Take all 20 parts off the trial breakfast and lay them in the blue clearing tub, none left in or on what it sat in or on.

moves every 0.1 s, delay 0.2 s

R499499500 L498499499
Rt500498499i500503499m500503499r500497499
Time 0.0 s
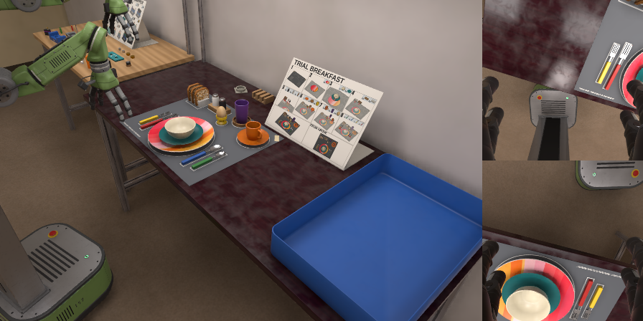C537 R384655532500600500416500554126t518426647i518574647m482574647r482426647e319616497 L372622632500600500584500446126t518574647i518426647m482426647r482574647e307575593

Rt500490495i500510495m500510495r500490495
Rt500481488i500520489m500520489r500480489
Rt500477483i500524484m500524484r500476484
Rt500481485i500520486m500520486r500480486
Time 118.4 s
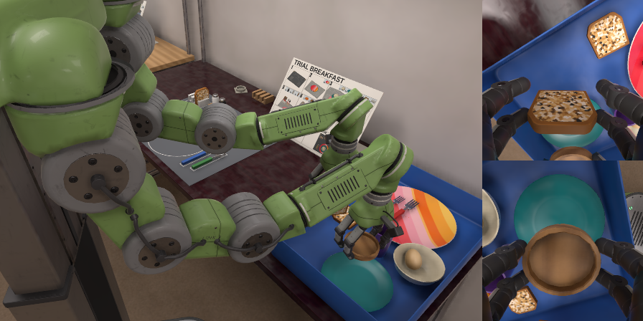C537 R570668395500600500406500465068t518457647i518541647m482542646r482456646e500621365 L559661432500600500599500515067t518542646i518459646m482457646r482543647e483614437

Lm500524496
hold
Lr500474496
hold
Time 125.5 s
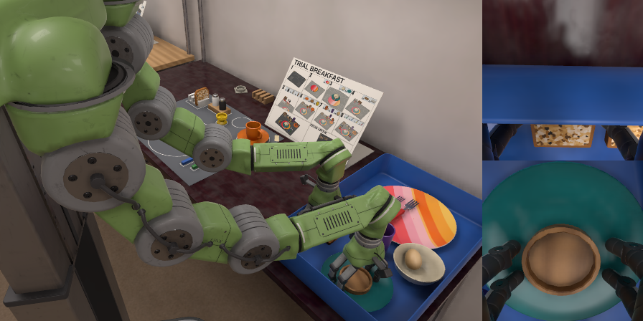C537 R571700394500600500406500465087t519450647i518553647m482552647r482448646e500628364 L557701442500600500577500564083t518550646i518451647m482457647r482543647e480631441

Ri500499500m500499500 Lm500503500r500496500
Ri500497500r500501500 Lm500502500r500497500
Ri500496500m500498500 Lm500501500r500498499
Lm500500499r500499499
Rm500498500r500502500 Lm500499500r500501499
Ri500498500m500498500 Lm500498500r500502500
Ri500498500m500497500 Lm500498500r500502500
Ri500498500r500502501 Lm500497500r500504500
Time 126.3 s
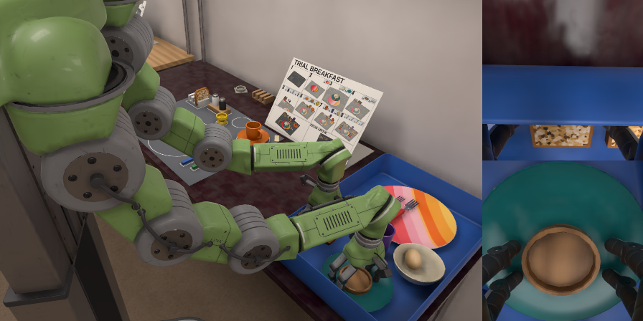C537 R571700393500600500406500465085t519450647i518551646m482552646r482447646e500628364 L557701442500600500577500564083t518550646i518451647m482455647r482544646e480631441

Lm500497500r500504500
Lm500497500
Rr500502500 Lr500502500
R499498500i500501500m500501500 L499498500
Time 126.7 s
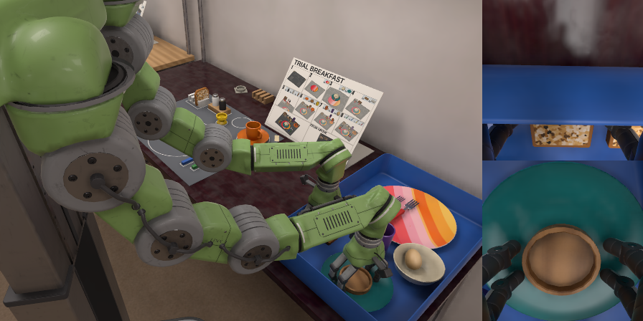C537 R572700394500600500406500465084t519450647i518550646m482549646r482448647e500628364 L557701442500600500577500564083t518550646i518451647m482452647r482548646e480631441

R499490500 L499490500
R499479500 L499479500
R499466500 L499466499
R499456499 L499455499
R500449498 L499448501
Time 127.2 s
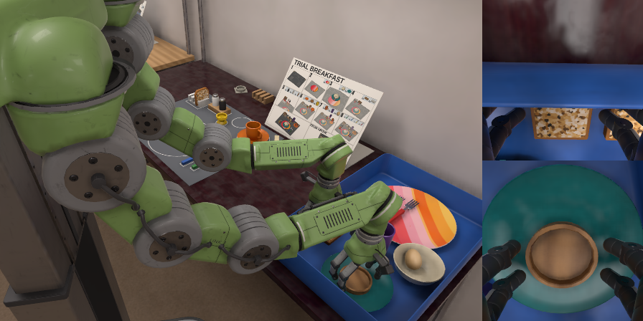C537 R572695394500600500406500465084t519450647i518550646m482550646r482450647e500628363 L557696442500600500577500564083t518550646i518451647m482451647r482549646e479631441

R503450495 L499449506500502501500
R511461486 L500459521500508501500
R519474477 L500472537500513501500
R519487478 L500486548500516501500
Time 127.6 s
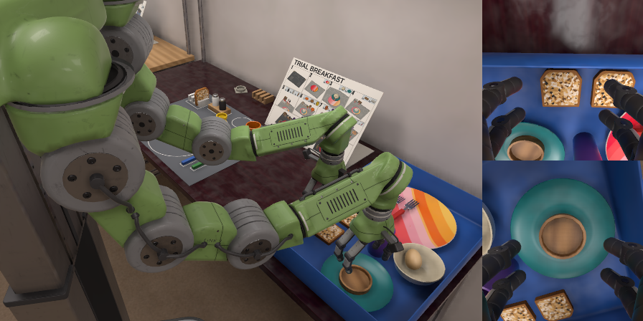C537 R572675393501600500406501465085t519450647i518550646m482550646r482450647e501623363 L557675443501600500578499563083t518550646i518450647m482451647r482549646e480625441

R513495484 L500495552500517501500
R505498492 L500498551500517500500
R500499497 L499498547501516500500
L498498535501512500500
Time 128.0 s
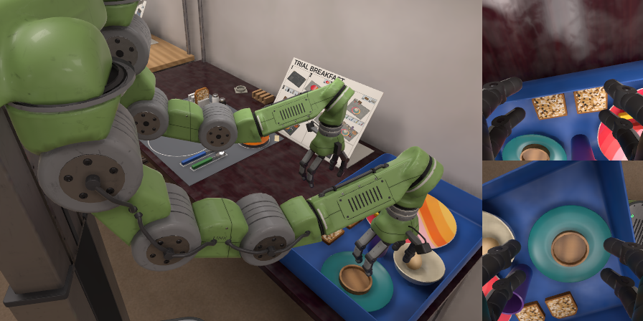C537 R580668384500600500406500465085t519450647i518550646m482550646r482450647e507618361 L557668462500600499590500544083t518550646i518450647m482451647r482549646e482619449

L499498522501507500500
L499499510501504500500
hold
hold
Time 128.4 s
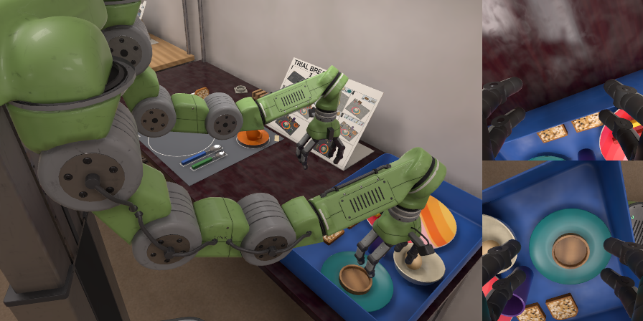C537 R580668383500600500406500465085t519450647i518550646m482550646r482450647e507618360 L558668478500600500597501526083t518550646i518450647m482451647r482549646e485616456

hold
hold
L499499500
B500502501
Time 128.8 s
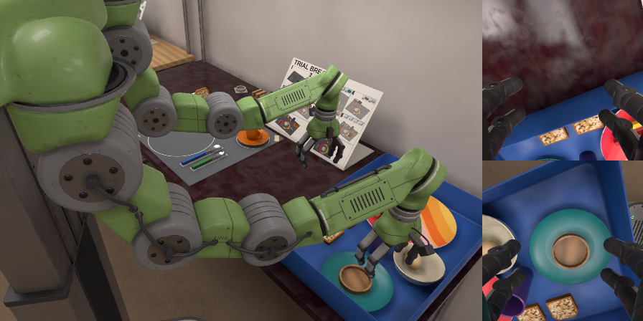C537 R580668383500600500406500465085t519450647i518550646m482550646r482450647e507618360 L558668479499600500597500525083t518550646i518450647m482451647r482549646e485616456

B499506503
L499499500 B499513506
B498520510
B497527513
